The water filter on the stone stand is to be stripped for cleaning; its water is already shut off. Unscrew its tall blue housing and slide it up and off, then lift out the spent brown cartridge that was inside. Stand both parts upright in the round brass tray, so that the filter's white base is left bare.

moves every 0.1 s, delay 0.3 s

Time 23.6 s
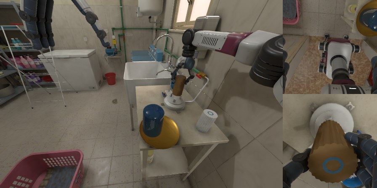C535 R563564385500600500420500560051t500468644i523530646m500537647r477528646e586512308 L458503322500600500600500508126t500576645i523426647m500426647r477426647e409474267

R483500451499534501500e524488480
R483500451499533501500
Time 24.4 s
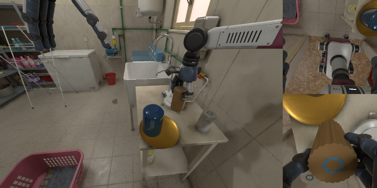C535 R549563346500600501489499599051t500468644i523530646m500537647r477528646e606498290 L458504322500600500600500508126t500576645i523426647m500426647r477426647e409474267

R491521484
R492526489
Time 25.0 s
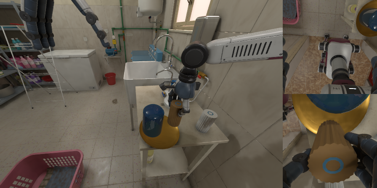C535 R542574330500600501494499600051t500468644i523530646m500537647r477528646e608498289 L458504322500600500600500508126t500576645i523426647m500426647r477426647e409474267

R498508500
R500502500
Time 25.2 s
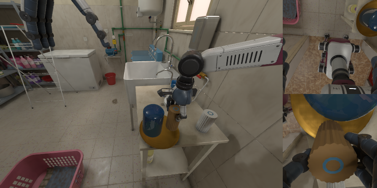C535 R541580330501600500493500600051t500468644i523530646m500537647r477528646e606500291 L458504322500600500600500508126t500576645i523426647m500426647r477426647e409474267

hold
hold
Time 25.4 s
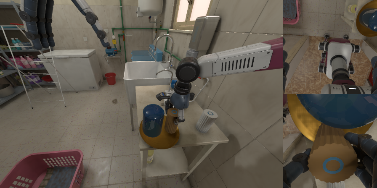C535 R540584329500600500493500600051t500468644i523530646m500537647r477528646e606501293 L458503322500600500600500508126t500576645i523426647m500426647r477426647e409474267

R500504500
R500508501
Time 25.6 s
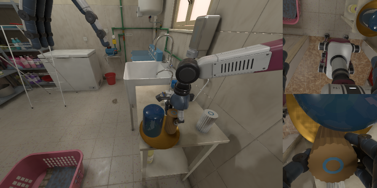C535 R540585329500600500493500600051t500468644i523530646m500537647r477528646e606501292 L458503321500600500600500508126t500576645i523426647m500426647r477426647e409474266

R500508500
R500507500
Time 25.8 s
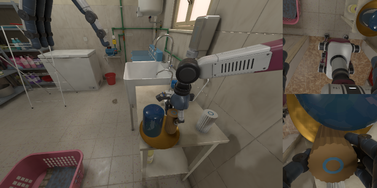C535 R540585329500600500493500600051t500468644i523530646m500537647r477528646e606502293 L458503321500600500600500508126t500576645i523426647m500426647r477426647e409474267

R500505500
R500504500
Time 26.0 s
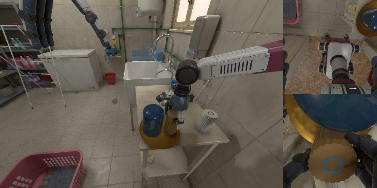C535 R540586329500600500494500600051t500468644i523530646m500537647r477528646e606502293 L458503322500600500600500508126t500576645i523426647m500426647r477426647e409474266

hold
hold
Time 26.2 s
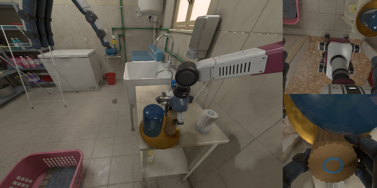C535 R540588329500600500494500600051t500468644i523530646m500537647r477528646e606503294 L458503321500600500600500508126t500576645i523426647m500426647r477426647e409474266

hold
Rt500517496i500492498m500483497r500494499
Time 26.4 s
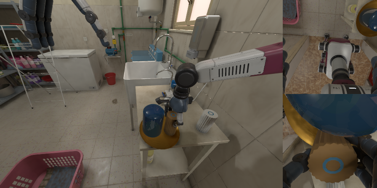C535 R540589329500600500493500600051t500468644i523530646m500537647r477528646e605503294 L458503321500600500600500508126t500576645i523426647m500426647r477426647e409474266

Rt500506499i500497500m500494500r500498500
R500500500t500499500i500501500m500501500r500501500
R500499500t500498500i500502500m500502500r500502500
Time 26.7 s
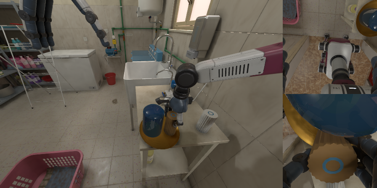C535 R540589329500600501493499600051t500468644i523530646m500537647r477528646e605503294 L458503322500600500600500508126t500576645i523426647m500426647r477426647e409474267

Rt500498500i500504500m500503500r500504500
R500498500t500497500i500504500m500504500r500504500
R500492500t500487500i500513500m500511500r500514500
R500484500t500486500i500514500r500515501
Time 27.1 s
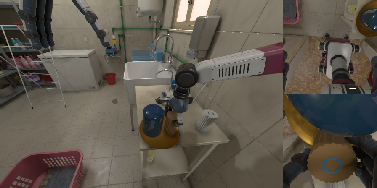C535 R540589329500600500493500600055t500466645i523531646m500539647r477530646e605503294 L458503322500600500600500508126t500576645i523426647m500426647r477426647e409474267

R500471500m500505499
R500459500t500494500m500500499r500506500e503488490
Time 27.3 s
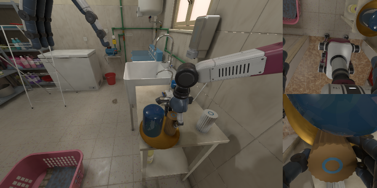C535 R540588329500600500493500600058t500465645i523534646m500540647r477532646e605503294 L458503321500600500600500508126t500576645i523426647m500426647r477426647e409474266

R500453500m500499500
R500455500
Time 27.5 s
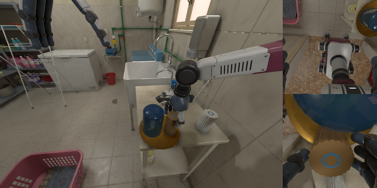C535 R540586329500600500493500600069t500459645i523540647m500546647r477538646e606501292 L458503321500600500600500508126t500576645i523426647m500426647r477426647e409474266

R499466500
R499478501
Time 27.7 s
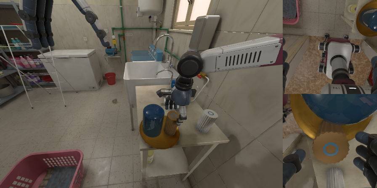C535 R540577329500600501493499600078t500452645i523547646m500548646r477546647e607499290 L458503322500600500600500508126t500576645i523426647m500426647r477426647e409474267

R500489501
R500496500
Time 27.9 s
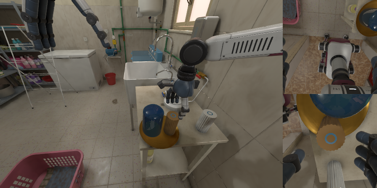C535 R540567330500600501493499600079t500451645i523547646m500548647r477547647e606496289 L458504322500600500600500508126t500576645i523426647m500426647r477426647e409474267

hold
hold
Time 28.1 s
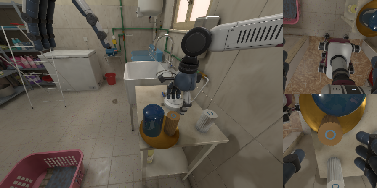C535 R540562330500600500493500600079t500451645i523547646m500548647r477547646e606493287 L458504322500600500600500508126t500576645i523426647m500426647r477426647e409474267

hold
hold
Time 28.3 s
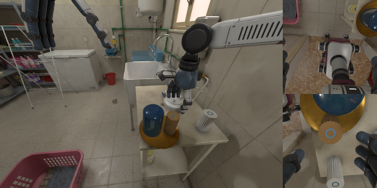C535 R540561330500600500493500600079t500451645i523547646m500548647r477547646e606493287 L458504322500600500600500508126t500576645i523426647m500426647r477426647e409474267

hold
hold
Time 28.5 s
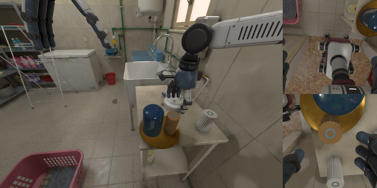C535 R540561330500600500493500600079t500451645i523547646m500548647r477547646e606493287 L458504322500600500600500508126t500576645i523426647m500426647r477426647e409474267

hold
hold
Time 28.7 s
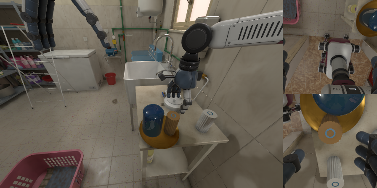C535 R540561330500600500493500600079t500451645i523547646m500548647r477547646e606493287 L458504322500600500600500508126t500576645i523426647m500426647r477426647e409474267

hold
hold
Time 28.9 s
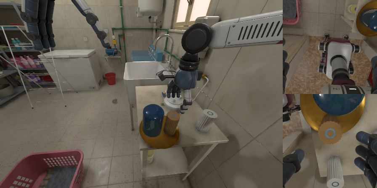C535 R540561330500600500493500600079t500451645i523547646m500548647r477547646e606493287 L458504322500600500600500508126t500576645i523426647m500426647r477426647e409474267

hold
hold
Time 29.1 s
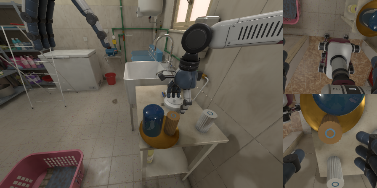C535 R540561330500600500493500600079t500451645i523547646m500548647r477547646e606493287 L458504322500600500600500508126t500576645i523426647m500426647r477426647e409474267

done
